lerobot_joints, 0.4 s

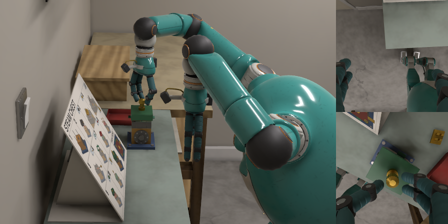R joints 140 70 -83 104 116 -97 115, 472 -157 156, 0 -1 -100, 64 -77 0, 28, tips 0 -22 145, 12 23 146, -12 24 147. L joints 143 106 -67 125 -48 113 -30, 316 310 220, 0 -1 -100, 0 -100 1, 126, tips 0 75 145, 12 -74 147, -12 -74 147. Torso joints 352. Camera 350 1574 792, 2 -93 -36, -100 -4 4
{"right_j1.pos": 139.6, "right_j2.pos": 70.4, "right_j3.pos": -82.8, "right_j4.pos": 104.3, "right_j5.pos": 116.2, "right_j6.pos": -96.7, "right_j7.pos": 115.3, "right_grip.pos": 22, "right_thumb_x.pos": 0.0, "right_thumb_y.pos": -21.7, "right_thumb_z.pos": 144.7, "right_index_x.pos": 11.5, "right_index_y.pos": 23.2, "right_index_z.pos": 146.5, "right_middle_x.pos": -11.5, "right_middle_y.pos": 23.8, "right_middle_z.pos": 146.5, "left_j1.pos": 142.6, "left_j2.pos": 106.0, "left_j3.pos": -67.3, "left_j4.pos": 125.1, "left_j5.pos": -48.5, "left_j6.pos": 113.3, "left_j7.pos": -29.7, "left_grip.pos": 100, "left_thumb_x.pos": 0.0, "left_thumb_y.pos": 75.1, "left_thumb_z.pos": 145.4, "left_index_x.pos": 11.5, "left_index_y.pos": -74.0, "left_index_z.pos": 146.6, "left_middle_x.pos": -11.5, "left_middle_y.pos": -74.0, "left_middle_z.pos": 146.6, "t1.pos": 352.4}

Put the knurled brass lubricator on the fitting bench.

{"right_j1.pos": 140.6, "right_j2.pos": 69.3, "right_j3.pos": -84.4, "right_j4.pos": 102.8, "right_j5.pos": 116.4, "right_j6.pos": -96.1, "right_j7.pos": 114.4, "right_grip.pos": 24, "right_thumb_x.pos": 0.0, "right_thumb_y.pos": -24.2, "right_thumb_z.pos": 145.4, "right_index_x.pos": 11.5, "right_index_y.pos": 23.1, "right_index_z.pos": 146.5, "right_middle_x.pos": -11.5, "right_middle_y.pos": 23.4, "right_middle_z.pos": 146.2, "left_j1.pos": 142.6, "left_j2.pos": 106.0, "left_j3.pos": -67.3, "left_j4.pos": 125.0, "left_j5.pos": -48.4, "left_j6.pos": 113.4, "left_j7.pos": -29.7, "left_grip.pos": 100, "left_thumb_x.pos": 0.0, "left_thumb_y.pos": 75.1, "left_thumb_z.pos": 145.4, "left_index_x.pos": 11.5, "left_index_y.pos": -74.0, "left_index_z.pos": 146.6, "left_middle_x.pos": -11.5, "left_middle_y.pos": -74.0, "left_middle_z.pos": 146.6, "t1.pos": 352.0}
